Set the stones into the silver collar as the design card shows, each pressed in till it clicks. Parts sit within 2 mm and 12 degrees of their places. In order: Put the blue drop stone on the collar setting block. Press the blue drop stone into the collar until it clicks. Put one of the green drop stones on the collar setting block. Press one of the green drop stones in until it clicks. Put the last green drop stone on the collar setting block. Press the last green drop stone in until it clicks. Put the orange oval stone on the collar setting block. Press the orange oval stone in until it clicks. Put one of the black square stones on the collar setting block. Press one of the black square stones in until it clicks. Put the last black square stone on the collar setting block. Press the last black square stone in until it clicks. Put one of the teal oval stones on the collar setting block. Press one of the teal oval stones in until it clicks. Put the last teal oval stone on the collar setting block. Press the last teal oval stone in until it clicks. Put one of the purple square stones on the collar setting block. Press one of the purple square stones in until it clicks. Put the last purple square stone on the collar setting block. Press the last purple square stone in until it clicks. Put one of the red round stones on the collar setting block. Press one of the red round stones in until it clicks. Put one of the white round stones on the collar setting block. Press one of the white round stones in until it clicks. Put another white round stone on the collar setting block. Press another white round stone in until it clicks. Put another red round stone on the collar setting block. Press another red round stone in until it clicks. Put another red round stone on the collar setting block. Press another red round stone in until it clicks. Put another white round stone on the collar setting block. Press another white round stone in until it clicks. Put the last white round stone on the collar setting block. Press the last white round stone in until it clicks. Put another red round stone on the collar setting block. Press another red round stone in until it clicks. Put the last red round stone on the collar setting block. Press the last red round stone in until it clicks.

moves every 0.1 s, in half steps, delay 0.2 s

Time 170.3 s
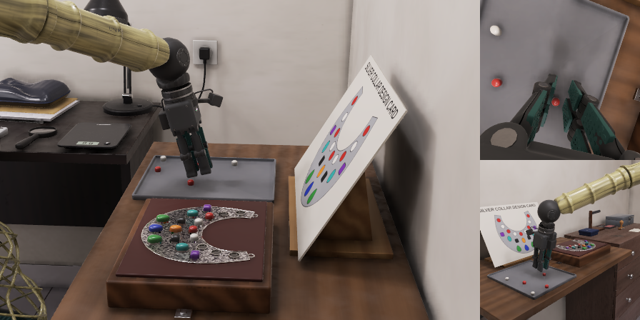C521 R481623570526597498494500400021e388527490

R500500500
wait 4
R500500500
hold
hold
R500504500
R498510499
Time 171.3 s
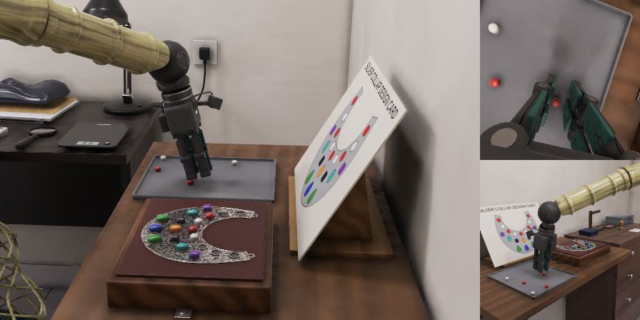C521 R481623570525597498494500400021e388527490

R498512499
R500512500
R500510500
R500508500
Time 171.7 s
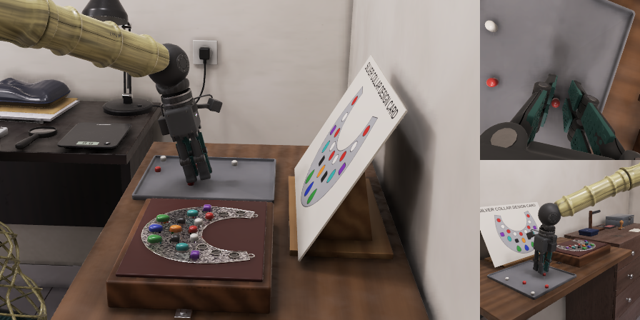C521 R481625569525597498494500400021e389528490

R500504500
hold
R500500503500502500487
hold
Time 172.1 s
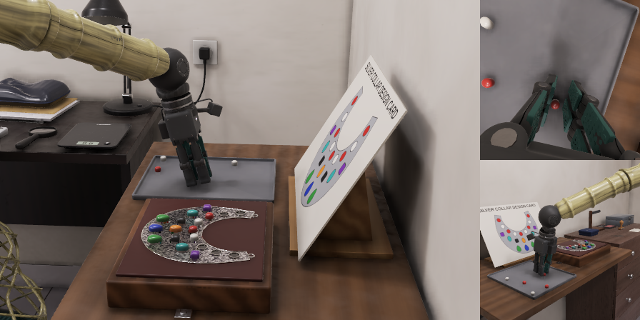C521 R481627569525597498494500400021e389528490

hold
hold
hold
hold
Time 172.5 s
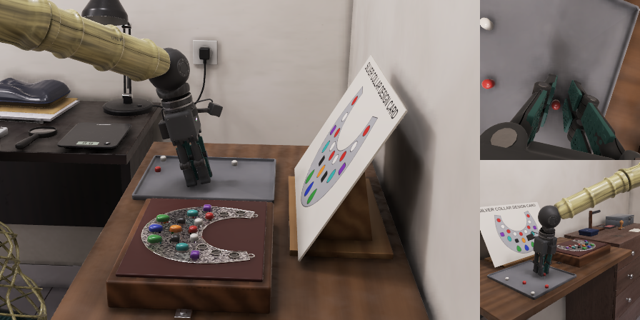C521 R481627569525597498493500400021e389528490

hold
hold
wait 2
R500486500
R500470493
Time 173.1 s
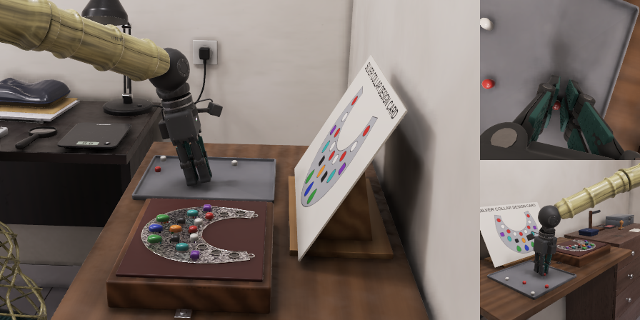C521 R481627570525597498493500400012e389528490

R504452468e472494477
R506444438e457500461
R510448406e445504450
R513456385500500500500e442510444
